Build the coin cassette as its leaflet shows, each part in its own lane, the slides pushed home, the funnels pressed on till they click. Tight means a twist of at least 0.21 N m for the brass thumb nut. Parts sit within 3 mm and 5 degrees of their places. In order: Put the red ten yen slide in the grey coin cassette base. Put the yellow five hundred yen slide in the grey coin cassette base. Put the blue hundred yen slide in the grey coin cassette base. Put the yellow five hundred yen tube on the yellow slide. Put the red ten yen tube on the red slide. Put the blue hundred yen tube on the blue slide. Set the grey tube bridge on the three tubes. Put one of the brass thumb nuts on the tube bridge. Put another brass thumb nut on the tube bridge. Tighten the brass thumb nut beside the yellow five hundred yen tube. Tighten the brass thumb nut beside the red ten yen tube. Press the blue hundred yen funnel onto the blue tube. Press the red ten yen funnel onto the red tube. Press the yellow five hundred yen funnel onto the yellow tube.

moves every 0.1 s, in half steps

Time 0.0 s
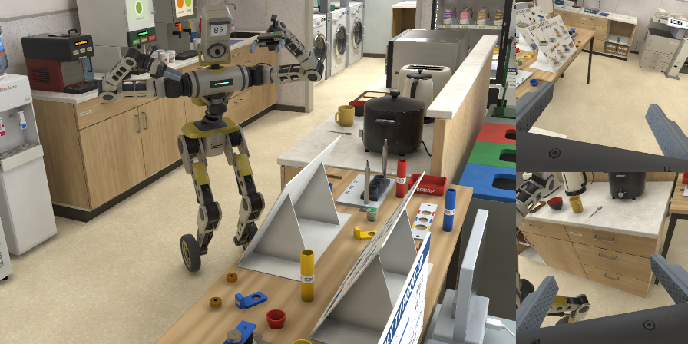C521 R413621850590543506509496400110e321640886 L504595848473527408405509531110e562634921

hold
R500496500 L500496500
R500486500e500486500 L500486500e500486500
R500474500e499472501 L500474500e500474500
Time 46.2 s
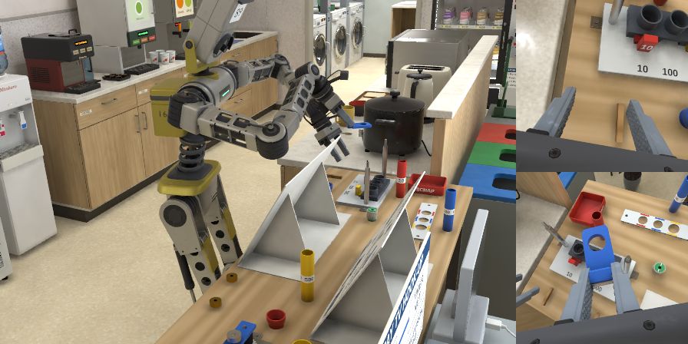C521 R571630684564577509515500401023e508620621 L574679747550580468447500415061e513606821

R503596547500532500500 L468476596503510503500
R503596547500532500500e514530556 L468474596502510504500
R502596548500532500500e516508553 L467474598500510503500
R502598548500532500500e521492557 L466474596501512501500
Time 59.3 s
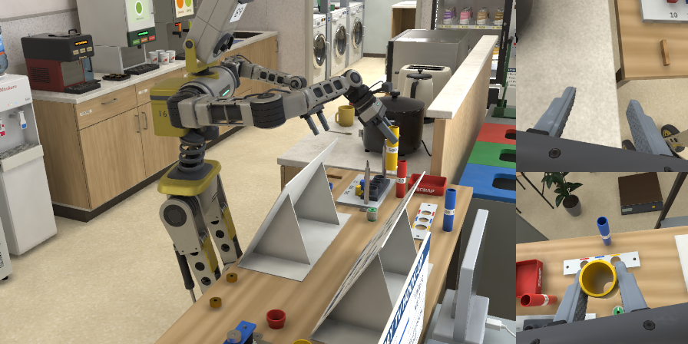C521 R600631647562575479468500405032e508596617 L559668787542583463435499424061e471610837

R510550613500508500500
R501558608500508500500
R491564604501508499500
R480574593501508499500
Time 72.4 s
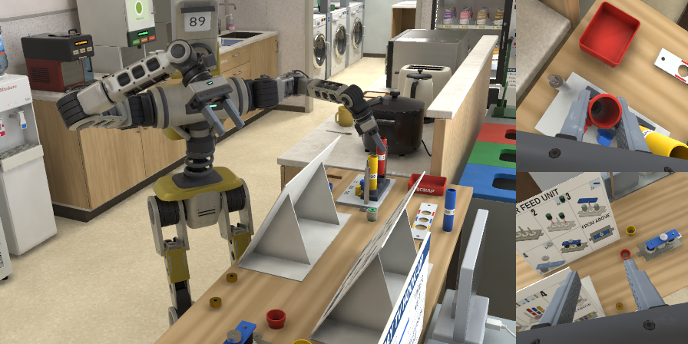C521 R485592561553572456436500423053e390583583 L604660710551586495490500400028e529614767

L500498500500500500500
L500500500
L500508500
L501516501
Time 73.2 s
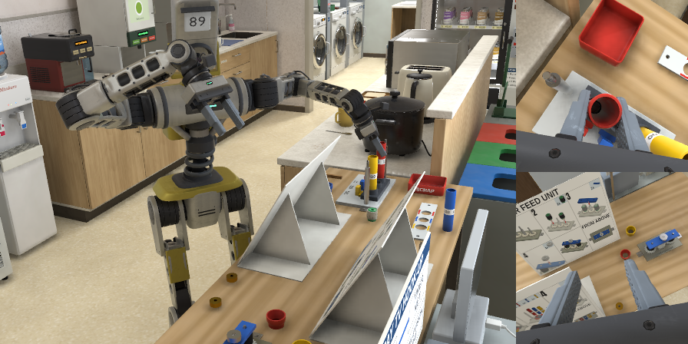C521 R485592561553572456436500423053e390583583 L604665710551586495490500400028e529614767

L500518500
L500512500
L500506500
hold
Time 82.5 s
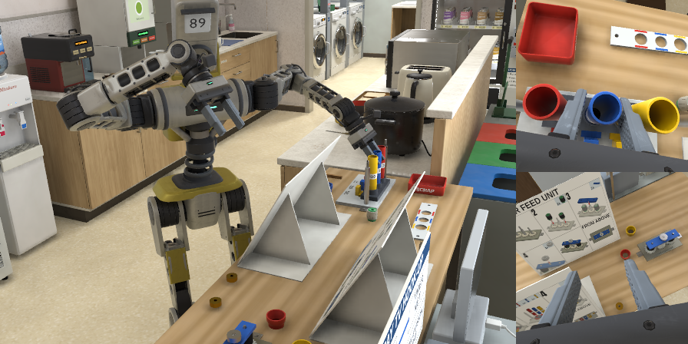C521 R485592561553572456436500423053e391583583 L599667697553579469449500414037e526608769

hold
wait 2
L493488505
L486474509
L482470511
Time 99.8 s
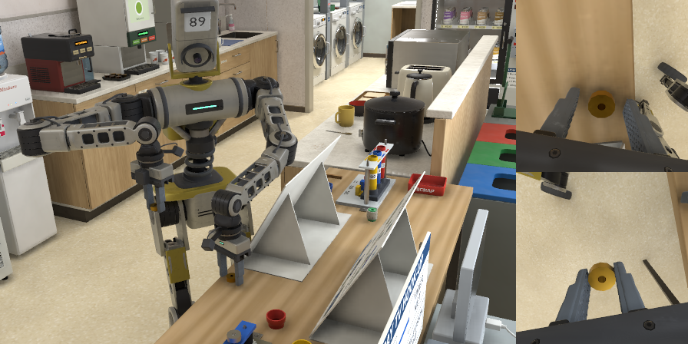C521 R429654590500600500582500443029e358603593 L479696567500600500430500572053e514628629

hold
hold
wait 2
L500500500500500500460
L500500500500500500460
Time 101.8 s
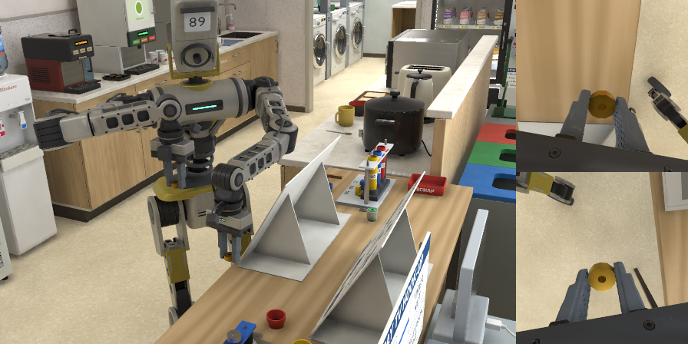C521 R442643600500600500588500453029e373597585 L479676560497600496419500559028e514618626

R560448547500486500500 L531390461489458506500
R557450547501486499500 L544392467487456505500
R550454540501488499500 L557396476485454505500
R541462532500490500500 L569400487485454505500
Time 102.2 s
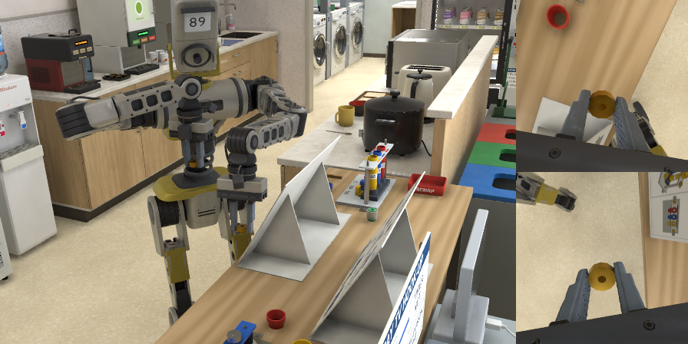C521 R455631611500600500593500463029e389589582 L490650553496599484403500525028e521607626

R525480520500494500500 L579408500486454503500
L585414508485452502500
R500500500 L591422516483452501500e573478532
L599430523483452498500
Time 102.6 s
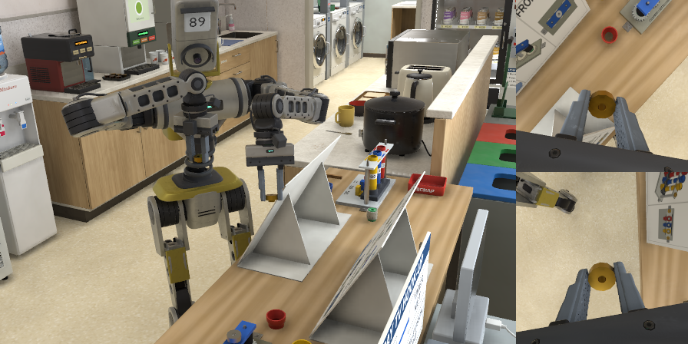C521 R457629612500600500593500464029e393587581 L509632555503596471401500489028e536600632

L605438531484450496500
L605444537484450496500
L606450541484450494500
L606456541486452492500
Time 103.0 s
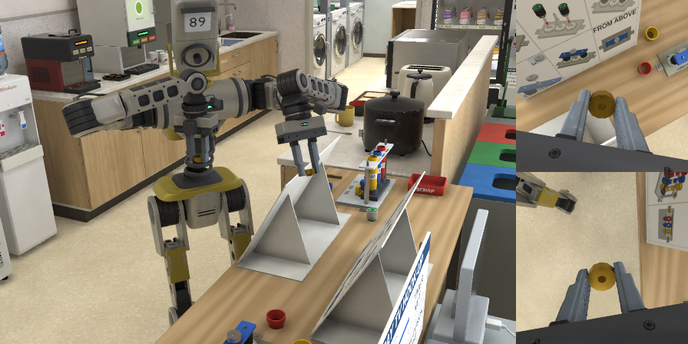C521 R458629612500600500593500464029e393587581 L532620563519591463412500453028e551596643

L591466535488458492500
L568476527491468495500
L536488514496484496500
L512496505
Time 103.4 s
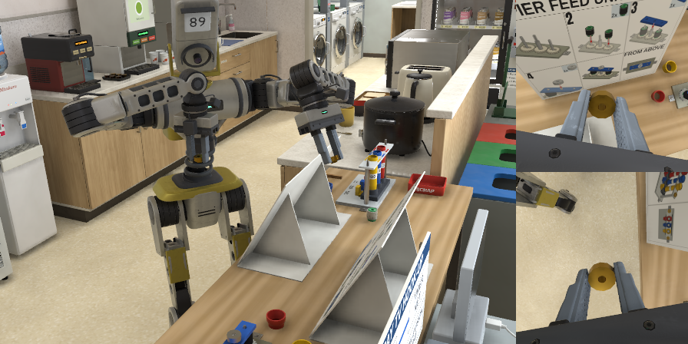C521 R458629612500600500593500464029e393587581 L545616568529588463422500437028e557594649

hold
hold
hold
L500500500 B500500505
B501500513
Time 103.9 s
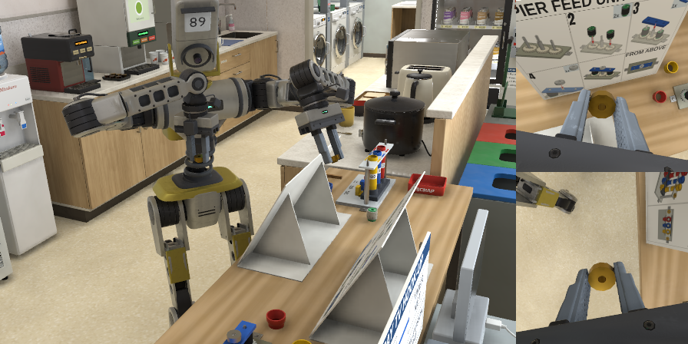C521 R458629612500600500594500465029e394587581 L545616569530588463422500437028e558594650

L500500500500498500500 B502500523
L501500501 B504500532
L501500501 B505500540
B505500548
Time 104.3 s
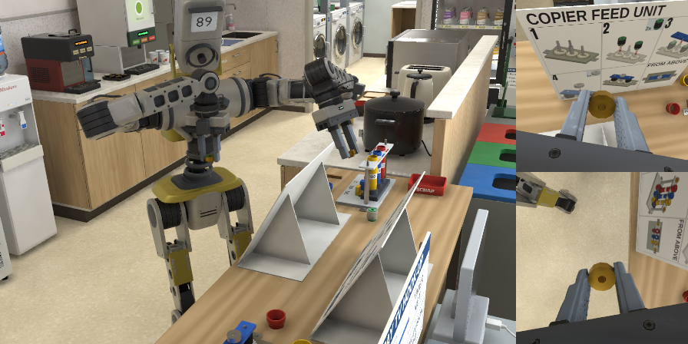C521 R467629612500600500597500475029e404587575 L558616579534588467430500428028e561594659

L501500501 B505500555
R501498501500498500500 B506501562
L501500501 B507501568
R503500500 B508500573
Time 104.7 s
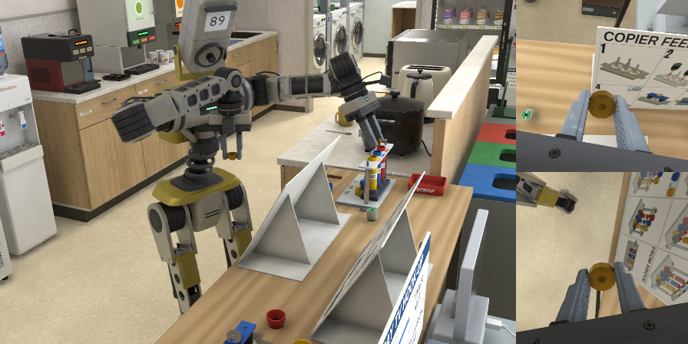C521 R482629615500600500600500495029e427587567 L579616600540588474445500416028e566594678

L501500501 B508500576
B509501579
B509501581
B509501582
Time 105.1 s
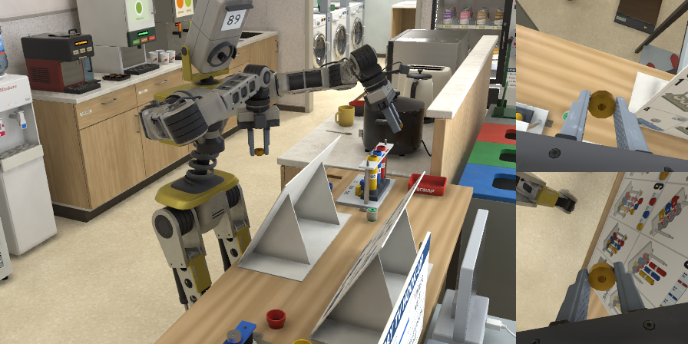C521 R499629622500600500599500516029e458587563 L596616627544588483464500407028e567594703

B508501581
B508500579
B508500577
B508500573
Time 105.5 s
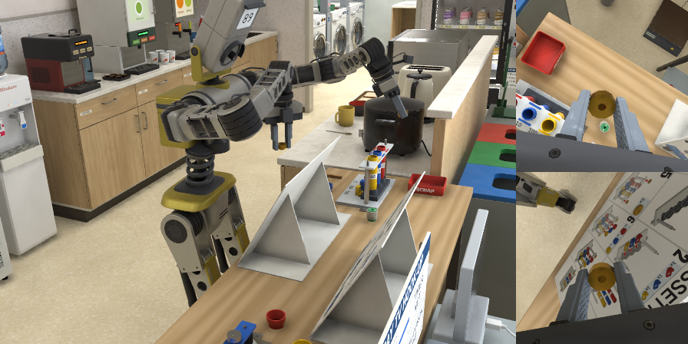C521 R516629634500600500591500542029e490587566 L609616665547588495490500400028e561594729

B507501568
B506501563
B506500556
B505500549
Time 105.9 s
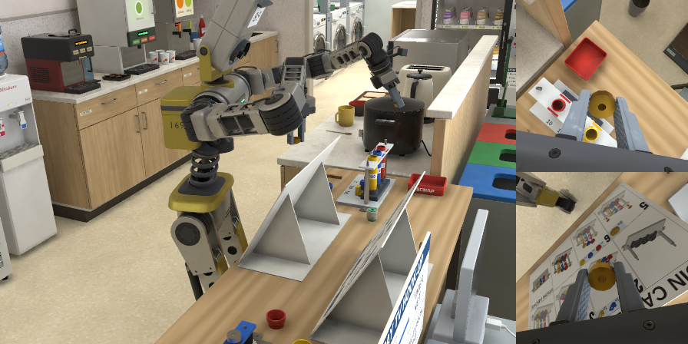C521 R526629646500600500581500558029e513587574 L611616693547588504508500400028e553594747

L500500497 B504500541
R499500499 L500500497 B504500532
B503500523
B502500514
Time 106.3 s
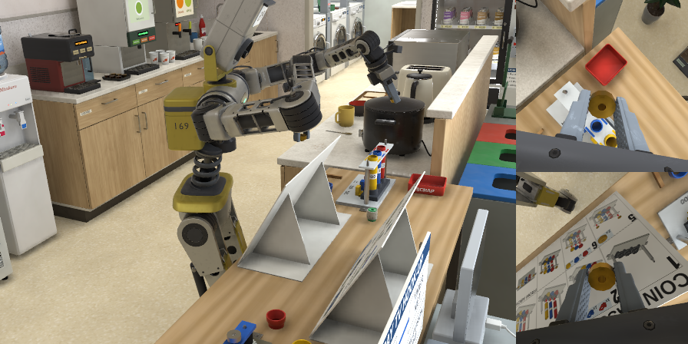C521 R530629652500600500576500565029e525587580 L611616706546588508517500402028e547594756

R499500499500502500500 L500500497
hold
hold
hold
hold
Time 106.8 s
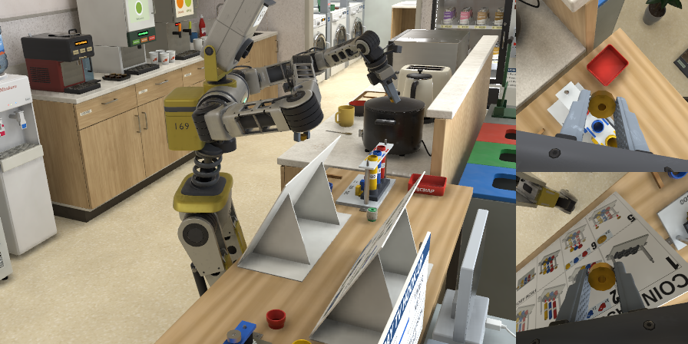C521 R530629652500600500576500565029e526587581 L611616706546588508518500402028e546594757

L498524511498494509500
L497550524496488519500
L497568533494482524500
L496572534493480526500
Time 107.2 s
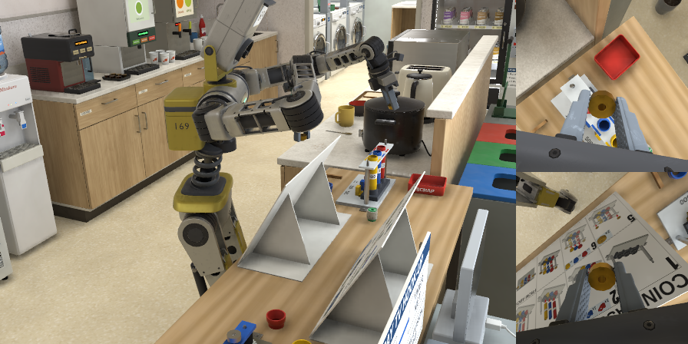C521 R530629652500600500576500565029e526587581 L610623710538592509523500403028e547597758

L494574536491480527500
L494574536490482529500
L494574536490482529500
L494572533490480526500
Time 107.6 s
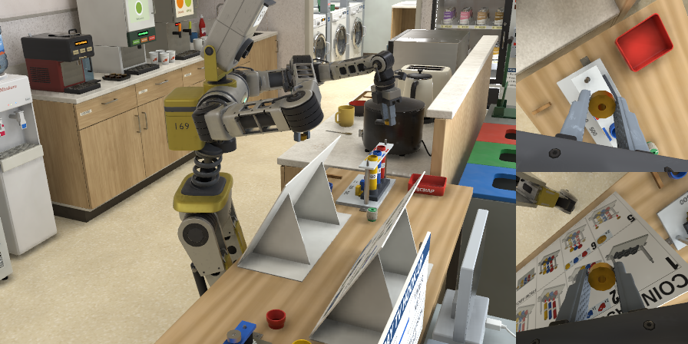C521 R530629652500600500576500565029e526587581 L609641718514599506539500408028e547604759

L495564528491482522500
L497550521492486517500
L498528511493492510500
L499508504
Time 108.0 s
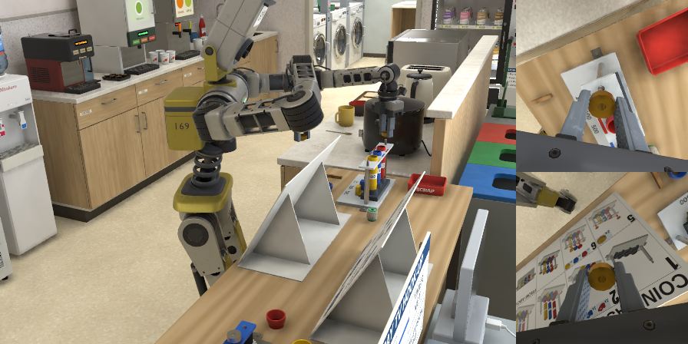C521 R530629652500600500576500565029e526587581 L608652723501600501549500413028e546609758

hold
hold
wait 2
L501500499
L501498499
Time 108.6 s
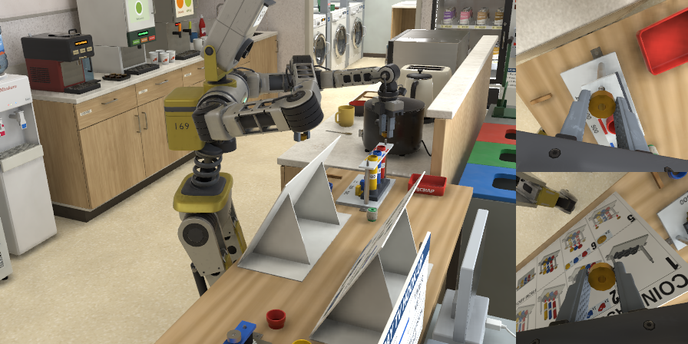C521 R530629652500600500576500565029e526587581 L608652723500600500549500413028e546609759

L501498499
hold
hold
L499508501
L500516503
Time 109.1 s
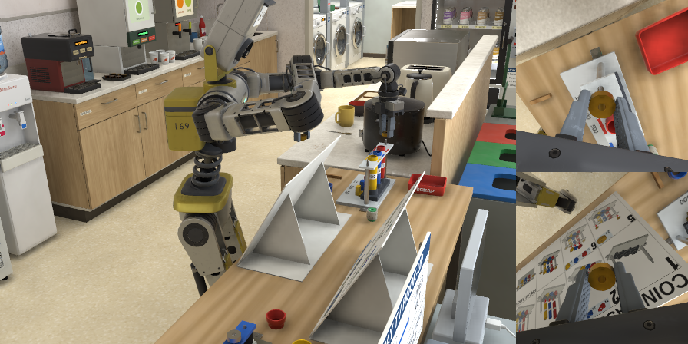C521 R530629652500600500576500565029e526587581 L608653723500600500549500413028e546609759

L500520503
L500518500
L500516500
L500514500
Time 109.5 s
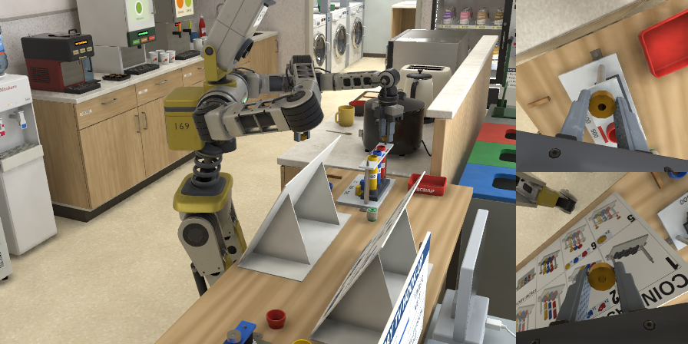C521 R530629652500600500576500565029e526587581 L609657723500600500549500413028e546611759

L500512500
L500508500
L500504500
hold
hold
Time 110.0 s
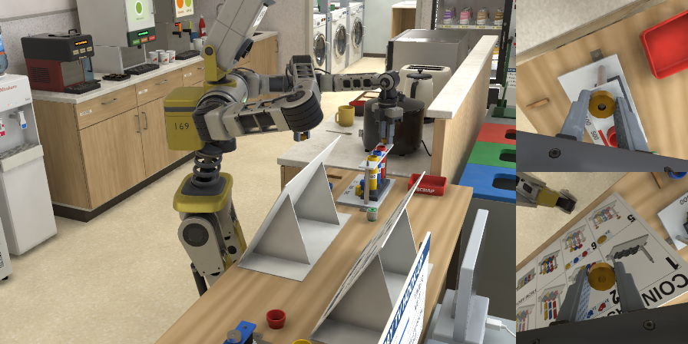C521 R530629652500600500576500565029e526587581 L608658724500600500549500413028e546612759

R518504522500488500500
R537510545500476500500
R551512563500468500500
R557512571500464500500
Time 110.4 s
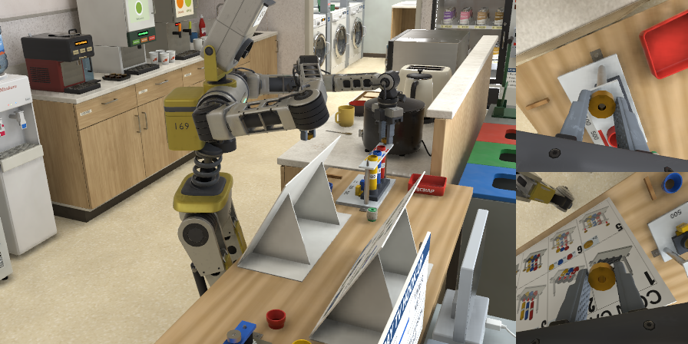C521 R537631660499600500566500575029e532589589 L608658724500600500549500413028e546612759

R564514575501462499500
R569516572501462499500
R575520564501462499500
R581526551501460499500
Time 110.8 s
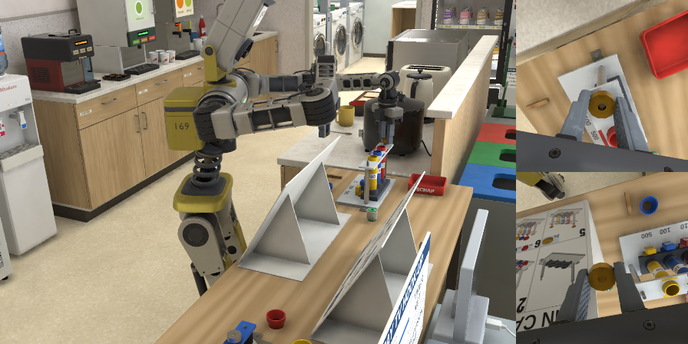C521 R551635675499600500542501591029e538592605 L608658724500600500549500413028e546612759

R590538532500462497500
R597546513500464497500
R596552493501466499500
R591554478501470499500
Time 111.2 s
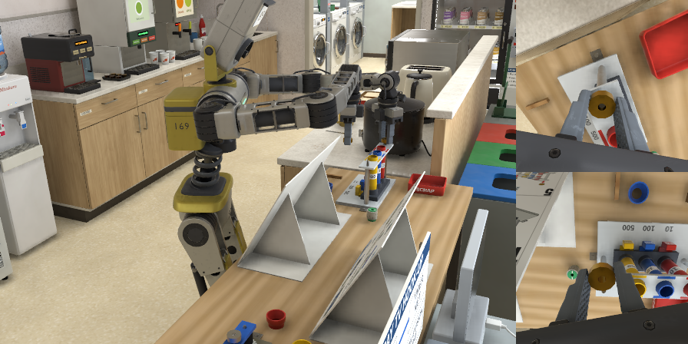C521 R571644679499600500516500599029e541597614 L608658724500600500549500413028e546612759

R579550470500476497500
R564540469500480497500
R536524479
R512508492
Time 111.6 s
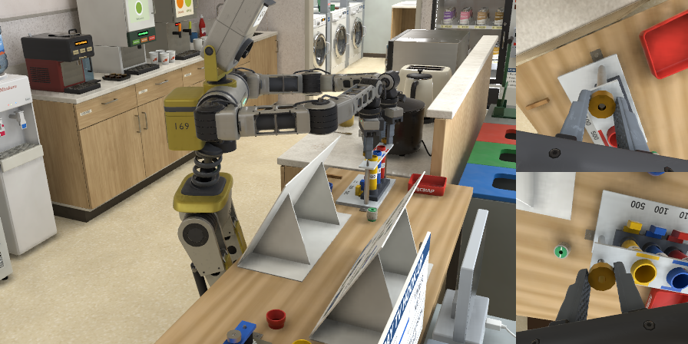C521 R584653673500600500501500600029e541602616 L608658724500600500549500413028e546612759

hold
hold
R500506500501500501500
R500512500
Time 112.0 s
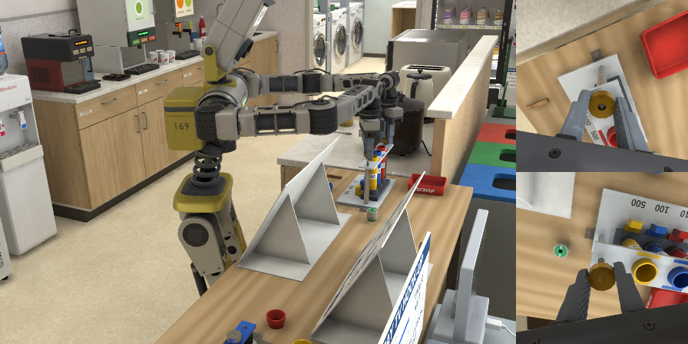C521 R584653673500600500501500600029e541602615 L608658724500600500549500413028e546612759

R499516499
R500516500
R500516500
R500514500
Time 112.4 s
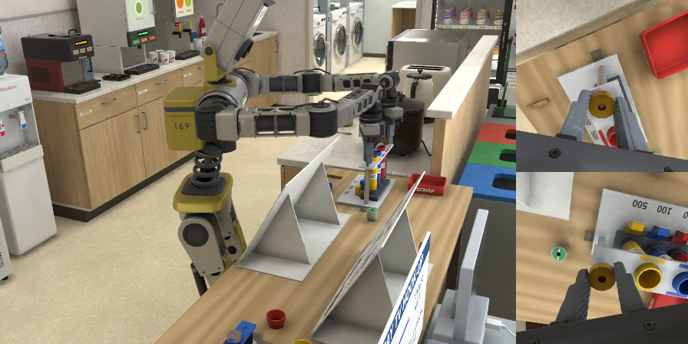C521 R584657673500600500501500600029e541604615 L608658724500600500549500413028e546612759

R500512500
R500510500
hold
hold
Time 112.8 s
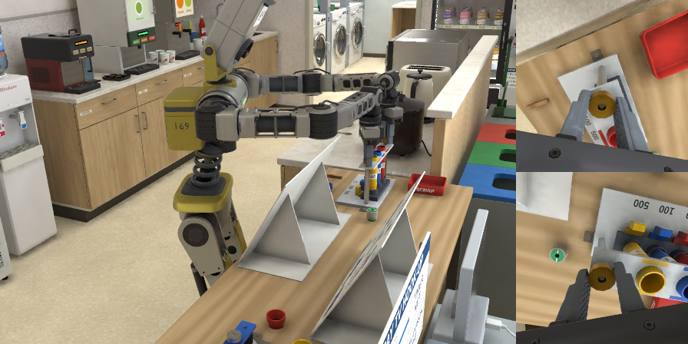C521 R584659673500600500502500600029e541605615 L608658724500600500549500413028e546612759

hold
R500500500500542500500 L500504500500534500500
R500500500500584500500 L500504500500570500500
R500500500500602500500 L500504500500582500500
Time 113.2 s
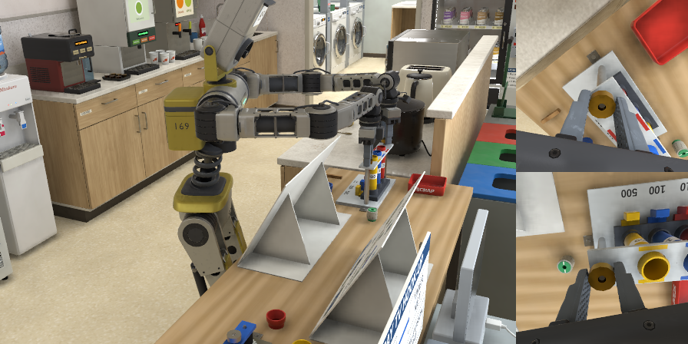C521 R584659673500600500540500591029e541605615 L608658724500600500519500402028e546612759

R500500500500604500500 L500504500500582500500
R499500501500604500500 L500504500500584500500
R499500501500602500500 L500504500501584501500
R499500501500602500500 L500504500500582500500
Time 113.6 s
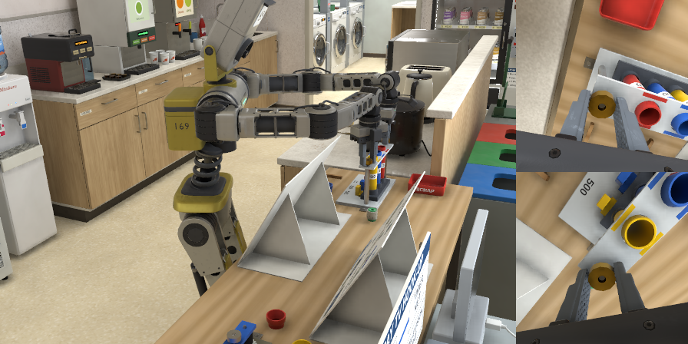C521 R584659673500600500593500537029e541605615 L608658724500600500459500409028e546611759

R500500500500604500500 L500504500500582500500
R500500500501604501500 L500504500500584500500
R500500500501602501500 L500504500500584500500
R500500500500602500500 L500504500500584500500
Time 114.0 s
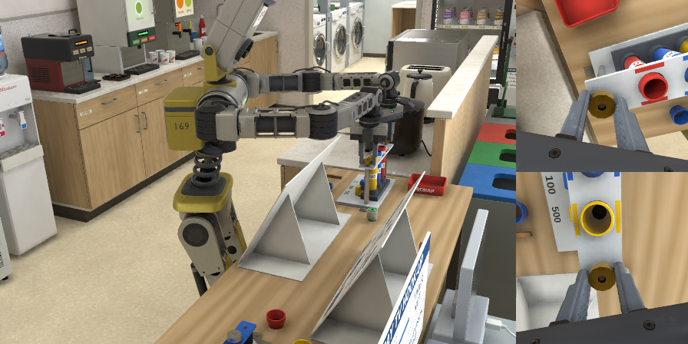C521 R584659673500600500593500462029e541605615 L608658723500600500414500449028e546610759

R499500501499604501500 L500504500500584500500
R499500501501604501500 L500504500500584500500
R499500501500604500500 L500504500500582500500
R500500500500602500500 L500504500500582500500
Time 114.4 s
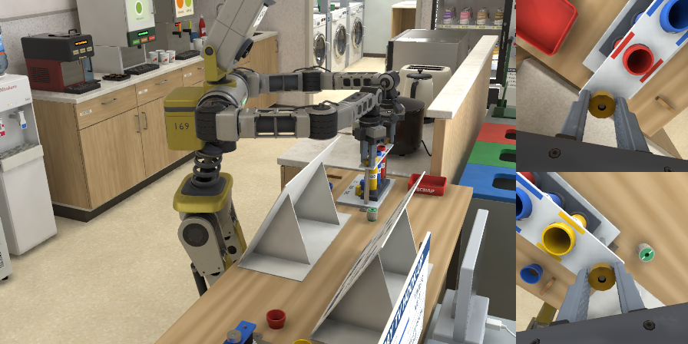C521 R584659673500600500539500408029e541605615 L608658723500600500400500508028e546610759

R500500500501602501500 L501504501500584500500
R499500501501604501500e501494501 L501504501500584500500
R499500501501604501500 L501504501501584499500
R499500501501602501500 L501504501501582499500
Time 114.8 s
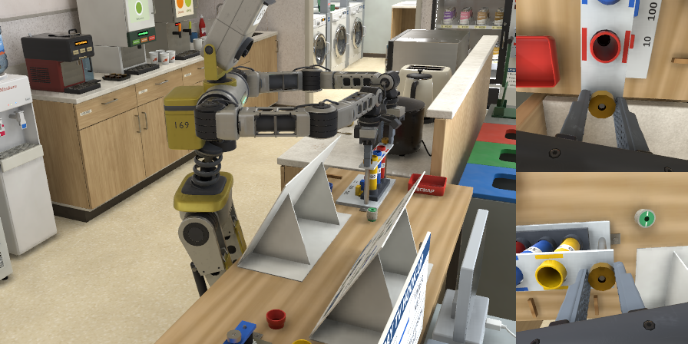C521 R584659673500600500464500407029e541604615 L608658723500600500424500564028e546609760

R499500501501602501500 L501504501500582500500
R500500500501604501500 L501504501500584500500
R500500500500604500500 L501504501500584500500
R500500500500604500500 L501504501500582500500
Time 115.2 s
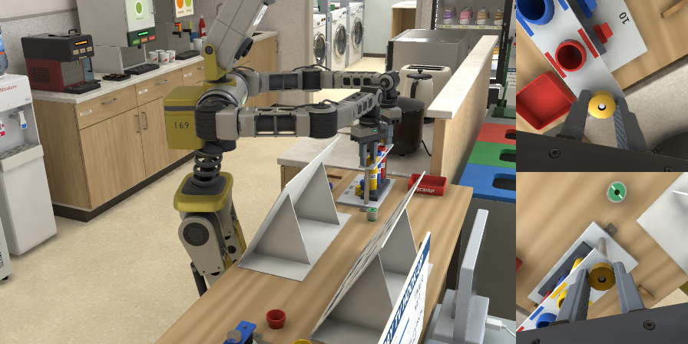C521 R584659673500600500409500458029e541605615 L608659724500600500474500597028e546608760

R500500500500602500500 L501504501500582500500
R499500501500602500500 L503504500500584500500
R500500500501596501500 L503504500500578500500
R499500501501560501500 L503502500500550500500
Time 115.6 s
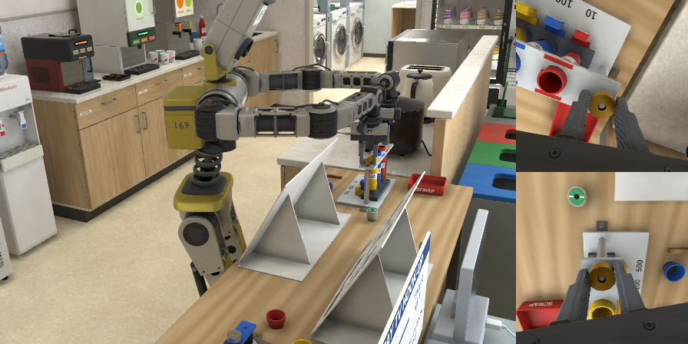C521 R584659673500600500404500528029e541605615 L608659724500600500530500595028e546608760

R499500501500522500500
hold
hold
L500500500
hold
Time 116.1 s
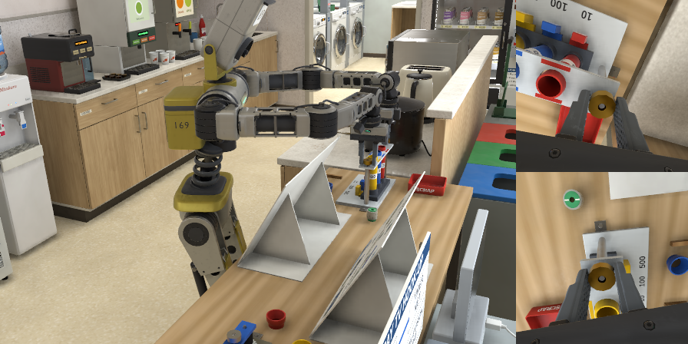C521 R584659673500600500405500532029e541605615 L608659724500600500534500594028e546608760

hold
hold
R500500500500502500510 L501502499500502500510
R500500500500496500509 L501502499500498500509
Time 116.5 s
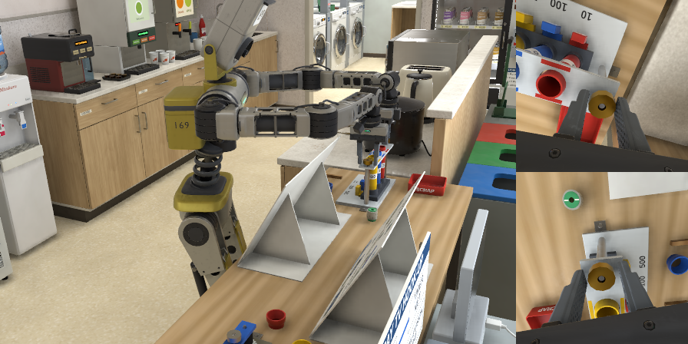C521 R584659673500600500405500532038e541605615 L608659723500600500534500594038e546608760

R500500500500460500500 L501504499500460500500
R501500499500422500500 L501502501500418500500
R500500500500404500500 L499500501500400500500
R500500500500400500500 L499500501500396500500
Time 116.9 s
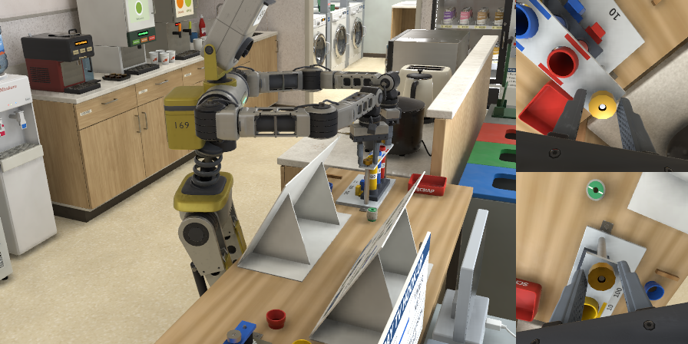C521 R584659673500600500403500476038e541605615 L608659723500600500476500597037e546608759

R500500500500400500500 L500500500500396500500
R501500499500400500500 L500500500500396500500
R500500500500400500500 L500500500500396500500
R500500500500400500500 L500500500500396500500
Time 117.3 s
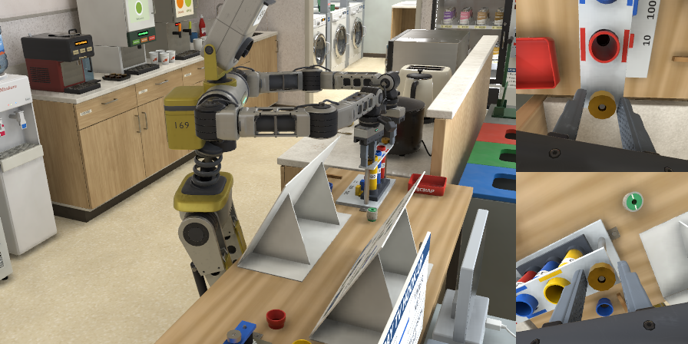C521 R584659673500600500438500422038e541605615 L608659724500600500420500560037e546609759

R500500500500400500500 L500500500500396500500
R500500500500400500500 L500500500500396500500
R500500500501400499500 L500500500501396499500
R500500500501400499500 L500500500501396499500
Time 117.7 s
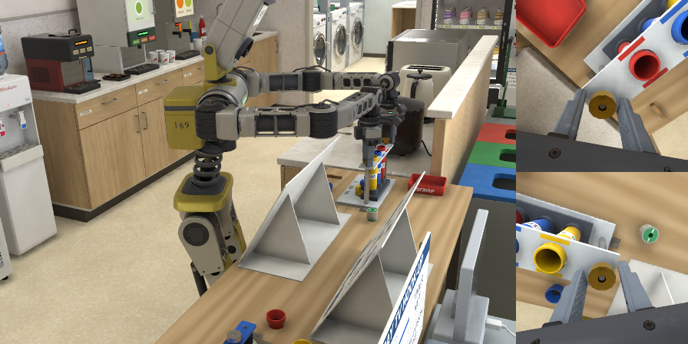C521 R584659673500600500517500401038e541604615 L608659724500600501403500477037e546609759

R500500500500400500500 L500500500500396500500
R500500500500400500500 L500500500500396500500
R500500500500400500500 L500500500500396500500
R500500500500400500500 L500500500499396499500
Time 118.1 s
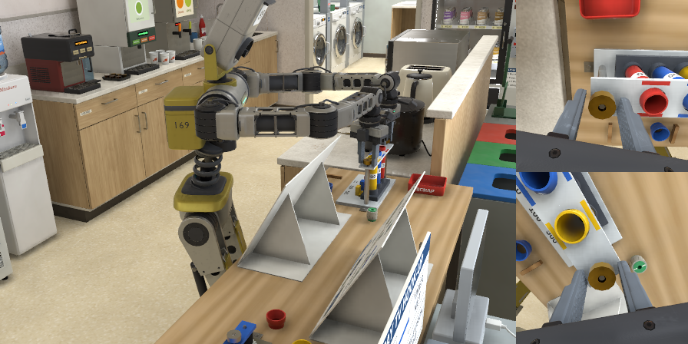C521 R584659673500600500574500432038e541604615 L608659724500600500439500421037e546610759

R500500500500400500500 L500500500499396499500
R500500500500400500500 L500500500500396500500
R500500500500400500500 L500500500500394500500
R500500500500400500500 L500500500500394500500
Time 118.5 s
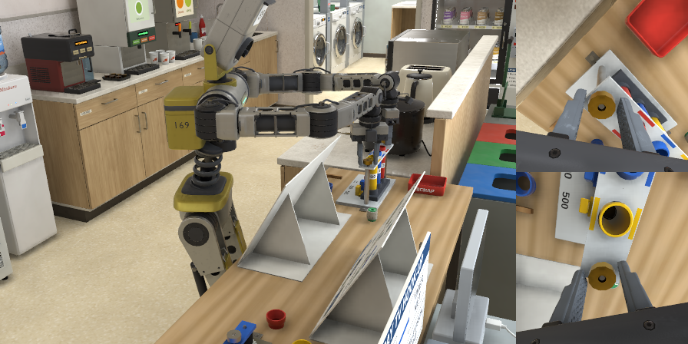C521 R584659673500600500600500501038e541604615 L609659724500600500513500401037e546611759

R500500500500400500500 L500502500500396500500
R500500500500400500500 L500500500500396500500
R500500500500400500500 L500500500500396500500
R500500500500400500500 L500500500500396500500
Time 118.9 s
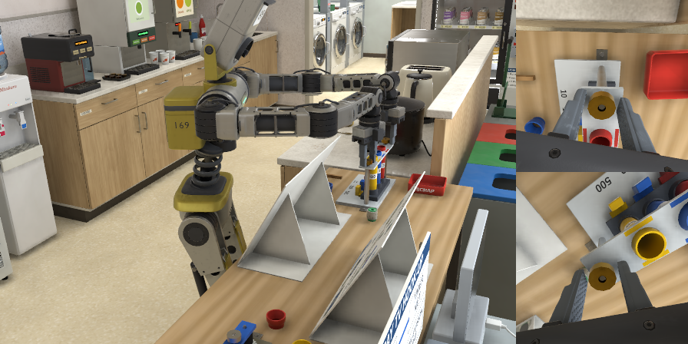C521 R584659673500600500566500575038e541604615 L608659724500600500585500447037e546612759

R500500500500400500500 L499500499500396500500
R500500500500408500462 L500500500500402500462
R500500500500440500500 L500500500500438500500
R500500500500482500500 L501500499500482500500
